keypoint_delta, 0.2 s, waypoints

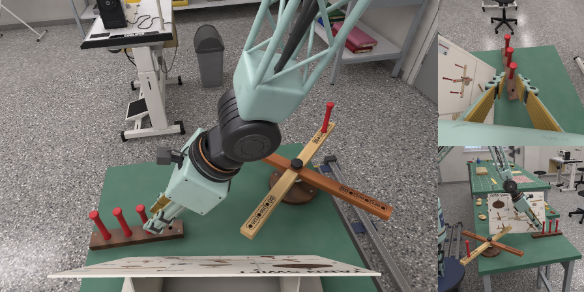R -166 534 356, -57 81 9, 15 0 99, 33. Camera 623, -4 68 73, 100 5 0

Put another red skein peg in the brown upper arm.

R480516503499499501499499501
